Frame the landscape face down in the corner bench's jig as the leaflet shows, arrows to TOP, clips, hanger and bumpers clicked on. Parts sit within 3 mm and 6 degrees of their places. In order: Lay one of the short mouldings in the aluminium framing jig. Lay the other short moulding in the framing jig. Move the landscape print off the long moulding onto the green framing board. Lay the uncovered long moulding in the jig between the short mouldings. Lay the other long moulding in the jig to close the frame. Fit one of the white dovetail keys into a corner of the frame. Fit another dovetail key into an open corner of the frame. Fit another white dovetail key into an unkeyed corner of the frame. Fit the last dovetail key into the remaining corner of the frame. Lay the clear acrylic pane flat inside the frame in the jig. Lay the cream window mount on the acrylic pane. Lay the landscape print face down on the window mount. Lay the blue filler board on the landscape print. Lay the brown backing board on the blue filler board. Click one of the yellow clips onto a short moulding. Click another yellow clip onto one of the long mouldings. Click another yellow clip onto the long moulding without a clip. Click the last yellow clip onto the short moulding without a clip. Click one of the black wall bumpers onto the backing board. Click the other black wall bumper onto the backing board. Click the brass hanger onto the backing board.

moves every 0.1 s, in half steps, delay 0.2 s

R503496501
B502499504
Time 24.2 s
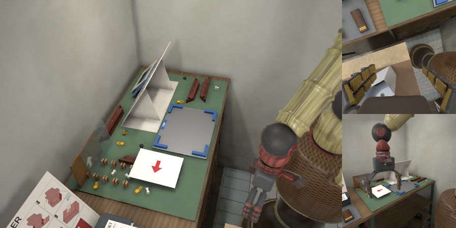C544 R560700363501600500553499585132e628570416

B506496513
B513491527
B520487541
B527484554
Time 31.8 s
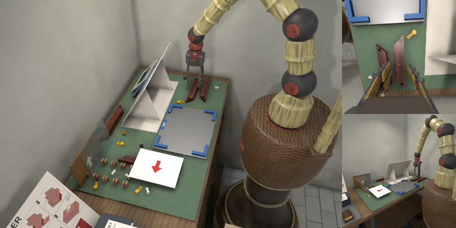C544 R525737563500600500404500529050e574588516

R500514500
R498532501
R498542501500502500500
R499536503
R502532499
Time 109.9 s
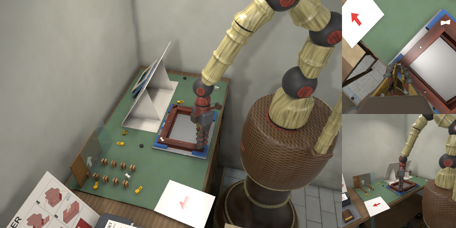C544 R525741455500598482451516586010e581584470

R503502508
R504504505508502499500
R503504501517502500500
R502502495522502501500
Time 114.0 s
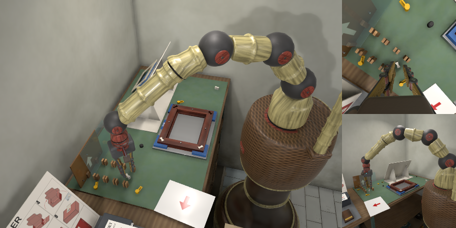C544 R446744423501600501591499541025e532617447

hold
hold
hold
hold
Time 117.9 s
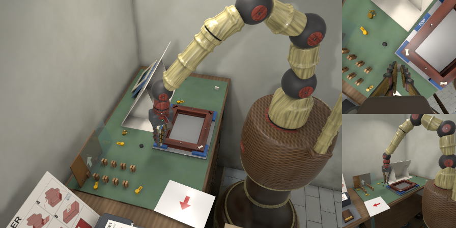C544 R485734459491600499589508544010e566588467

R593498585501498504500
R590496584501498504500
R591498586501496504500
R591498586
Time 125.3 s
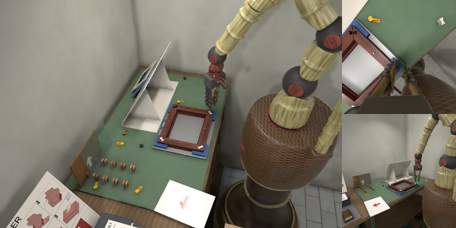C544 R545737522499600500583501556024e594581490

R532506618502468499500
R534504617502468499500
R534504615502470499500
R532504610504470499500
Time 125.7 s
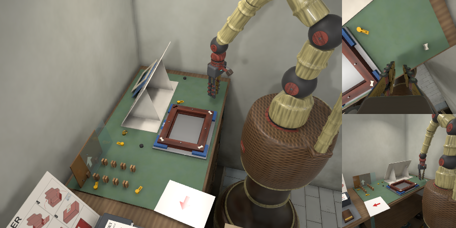C544 R551739546499600499569501573024e592584502

R531506602504472499500
R524514577504478499500
R515522552502486499500
R508526523
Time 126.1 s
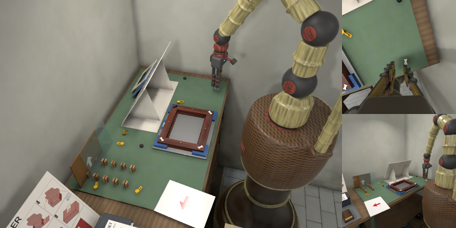C544 R557741566500600499554501584024e592588514

R505524507
R502514499
hold
hold
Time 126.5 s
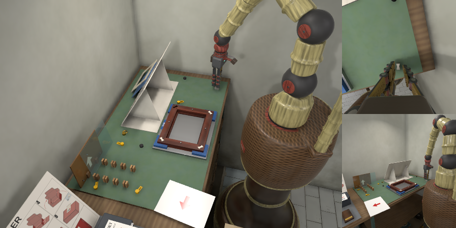C544 R557746569500600499552501585024e590591518

hold
hold
hold
R501496496
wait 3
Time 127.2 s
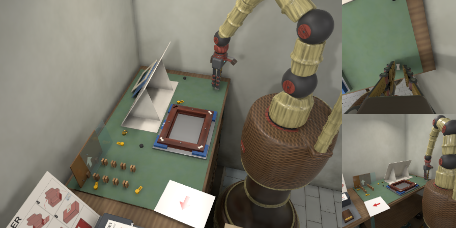C544 R557746569500600499552500585024e590591518

hold
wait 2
R503506497502500499500
R504516494
R504520492
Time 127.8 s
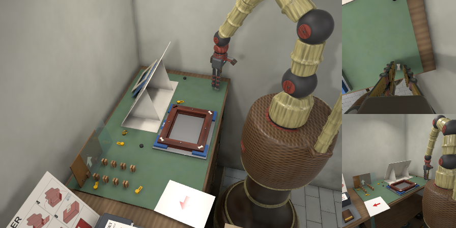C544 R557746569500600500552500585024e590591518

R503514497
R502506499
hold
hold
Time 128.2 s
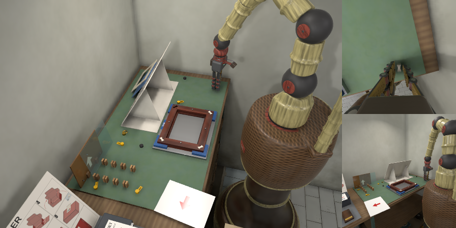C544 R557750568500600500552500585024e589593519

R503496497500500500476
hold
hold
hold
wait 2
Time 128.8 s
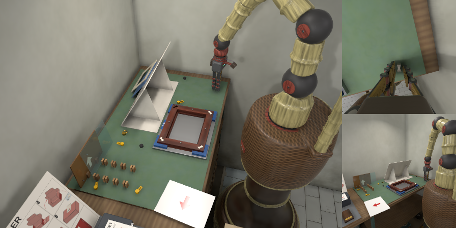C544 R558750568501600500552500585016e589593519

hold
hold
hold
hold
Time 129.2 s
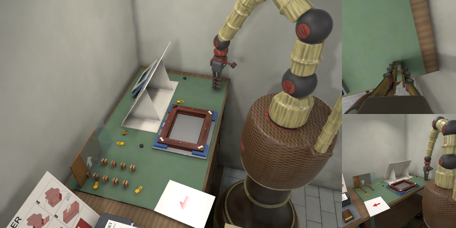C544 R558750568501600500552500585011e589593519

R493482492500496500500
R480468482498488501500
R455464463496476501500
R433472446492466501500
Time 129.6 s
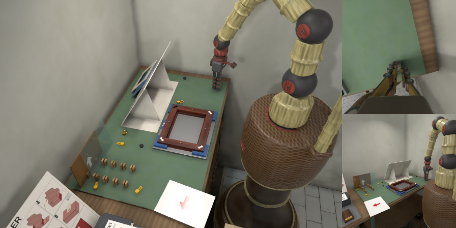C544 R556748568500600500551500586010e589592517

R415478435492458501500
R409478431491454503500
R408478429489452504500
R410476429489452506500
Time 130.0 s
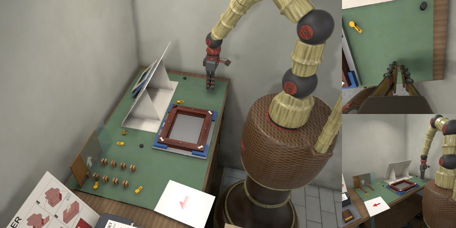C544 R542743557501600496528503596010e583590512

R408476429489452506500
R407476427489452506500
R407478427489452506500
R408478429490452508500
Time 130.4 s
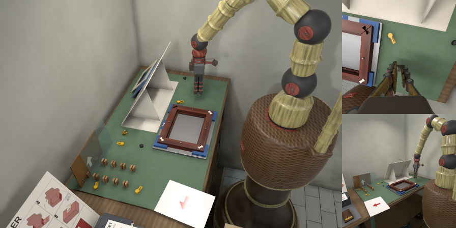C544 R524739543501599490495510599010e575590507

R411478432490454508500
R417478437490458508500
R439494450492468507500
R460508466494478507500
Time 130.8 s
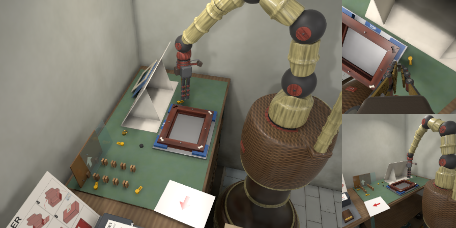C544 R505735530502599484464515592010e567592502

R481520483
R493520494
R501514497
hold
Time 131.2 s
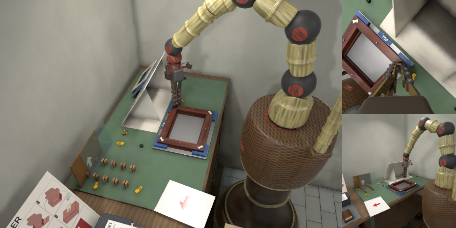C544 R498738524501598481451517586010e563595502

hold
hold
R502496499
hold
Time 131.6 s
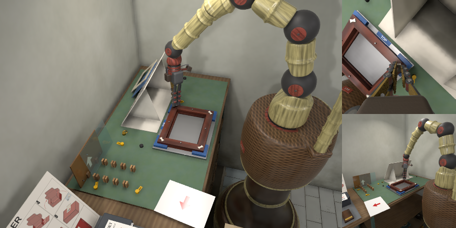C544 R498739524501598481451517586010e562596502

hold
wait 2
R503500497500498500500
R505502496498498501500
R506506498
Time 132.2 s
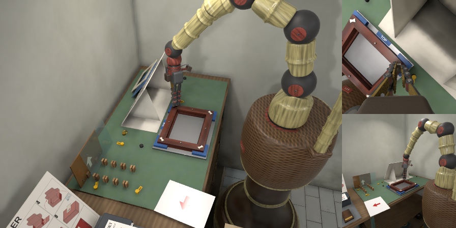C544 R498739524501598481451517586010e562596503

R504504499
R502504499
R502502499
R503502501
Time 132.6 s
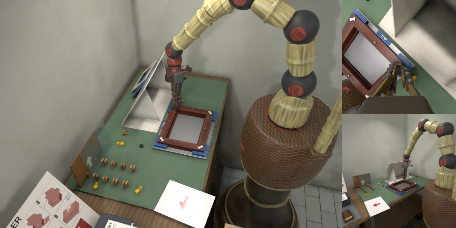C544 R498741524501598480451518585010e562597503

R503498501503500501500
R502498499509502501500
R501498496517502500500
R500500494522500501500
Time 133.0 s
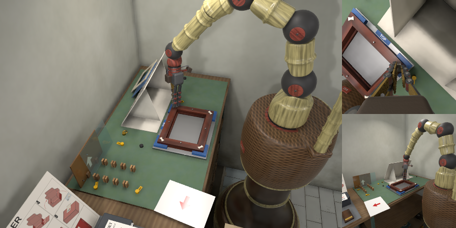C544 R498741524500598481451517585010e562597503

R500500494520500501500
R502500495517500500500
R502498495515500501500
hold
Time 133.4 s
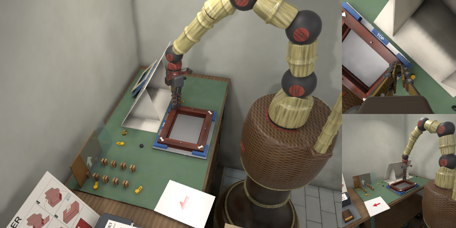C544 R498742524500600494451505587010e562595498

hold
hold
hold
R504498499
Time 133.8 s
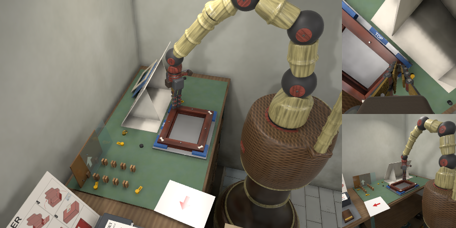C544 R498742523500600500451500587010e563594496

R504500499500500500510
R504500499500500500509
hold
hold
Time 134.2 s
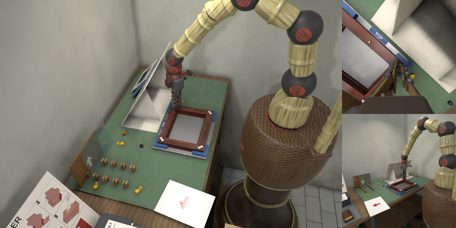C544 R498743523500600499451501587010e563595496

hold
hold
hold
hold
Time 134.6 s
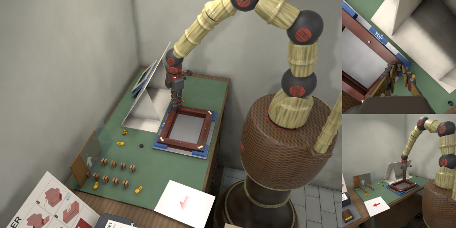C544 R498743523500600499451501587019e563595496

R501476496500500500493
R500456487500498500500
R489446459501494502500
R482452428500488500500
R474458401500484500500
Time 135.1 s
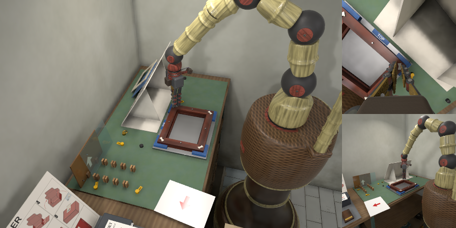C544 R497736520499600499450500586012e565591494

R469460392500482500500
R467460386500482500500
R467458386499482498500
R464458390497482499500
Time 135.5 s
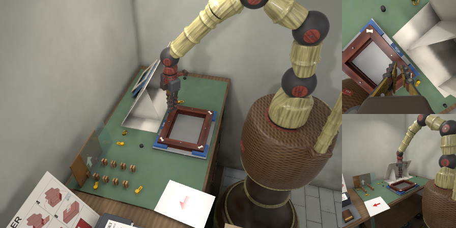C544 R491729500500600500440500580012e566587484

R461458393497480499500
R448456400498478501500
R435454409498476501500
R418452426497474499500
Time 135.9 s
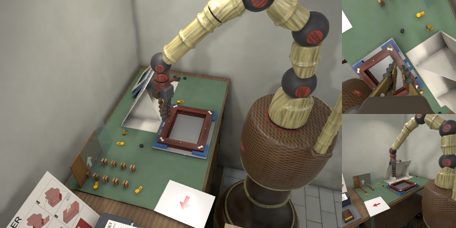C544 R482721478501600501430500571012e565586474

R406452441497474499500
R396454459498472501500
R394456471498472501500
R391454480498474501500
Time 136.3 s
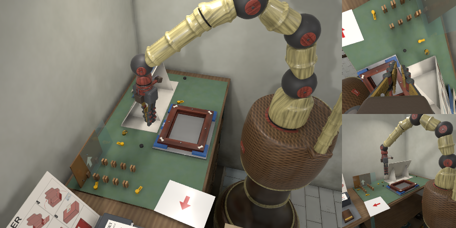C544 R464712465502600500418501557012e555590469

R388458485498474501500
R385468493498474501500
R384480498498476501500
R389492504499480503500
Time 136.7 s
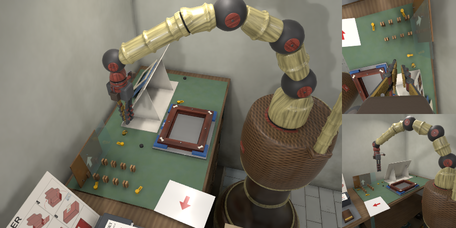C544 R441704461503600500409502541012e540601467

R397502510499484503500
R422518514501488502500
R447530511501492502500
R475538507
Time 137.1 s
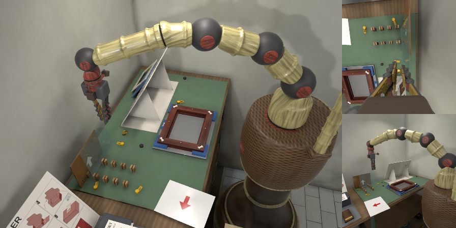C544 R420705462503600500404503529012e523619467

R493532505
R505520502499500503500
R505506502
hold
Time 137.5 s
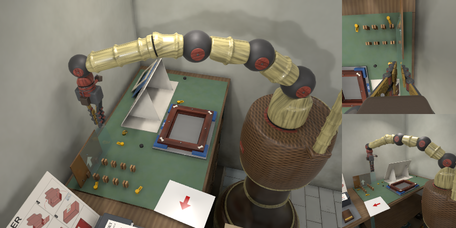C544 R416712463503600500404503528012e520626468

hold
hold
hold
hold
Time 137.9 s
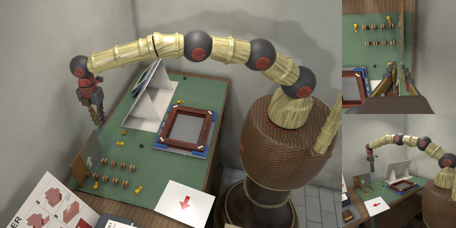C544 R416712463502600500404502528012e520626468

R506496504
hold
R506496504
hold
hold
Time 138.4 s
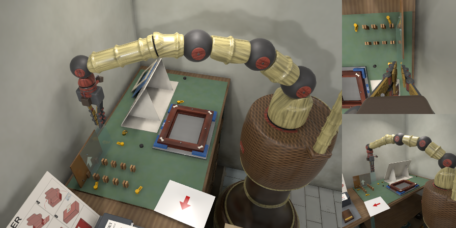C544 R417712463502600500404502528012e520625468

hold
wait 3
R491506505499500498500
R481516507
R486528507
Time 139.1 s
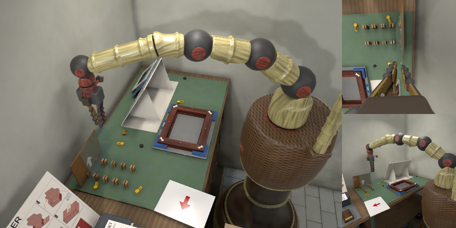C544 R416712463502600499404502528012e519627468

R497528503499500498500
R507520502
R511516500
R509510501
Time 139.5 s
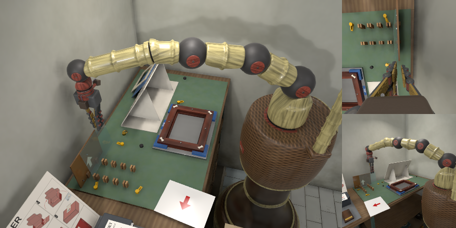C544 R413718464504600499404504528012e516633468

hold
hold
R503496501500500500488
hold
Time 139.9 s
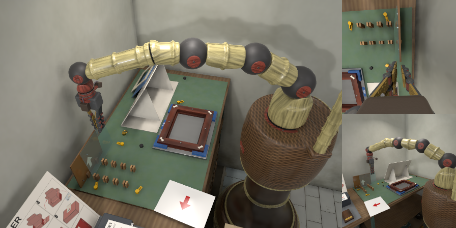C544 R414720464504600499404504528012e516633468

hold
hold
hold
hold
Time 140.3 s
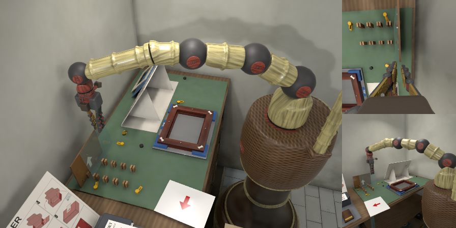C544 R414720464504600499404504528008e516633468

hold
hold
hold
hold
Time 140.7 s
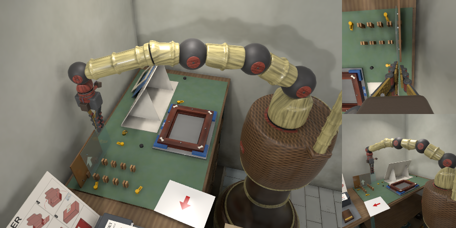C544 R414719464505600499404505527003e516634468

hold
hold
R516494498e506496498
R530486495
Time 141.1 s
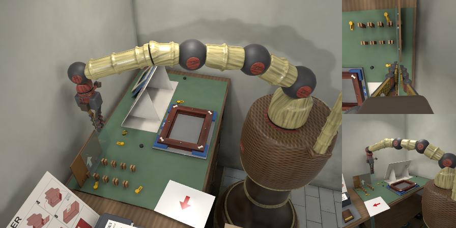C544 R414719464505600499404505527002e516635468

R532466495
R518446498
R506446500
R503466501
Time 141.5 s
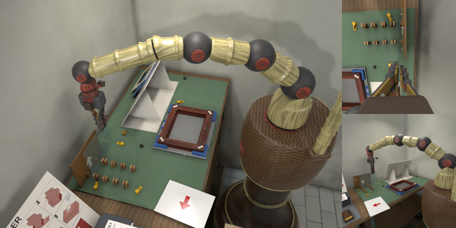C544 R418714463504600499404504528002e520625468

R503482503
hold
R503492503
hold
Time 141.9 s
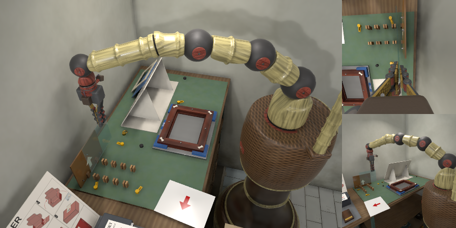C544 R418710463504600499404504528002e521625468

hold
R521484505499500503500
R539474509
R569470515500500506500
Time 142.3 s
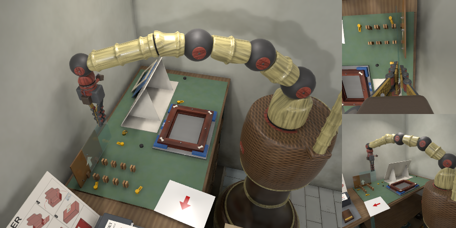C544 R419710463504600499404504528002e522623468

R593482521500498506500
R611490525501498508500
R618490527500500506500
R621492528502500506500
